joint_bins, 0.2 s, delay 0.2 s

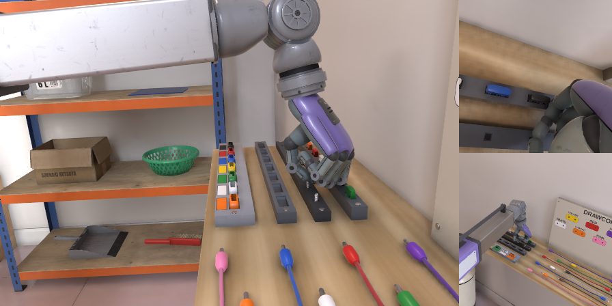R joints -21 94 228 -9 -83 37, 734 259 16, -39 8 -92, 88 -25 -40, 0, tips 18 40 103, 20 53 102, 7 34 79, -8 29 71, -18 31 64. Torso joints 501. Base. Camera 740 -242 212, -22 94 -28, 98 21 -5

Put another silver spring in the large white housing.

128 128 128 128 128 128 0 128 128 128 128 128 128 128 128 128 128 128 128 128 128 128 128 128 128 128
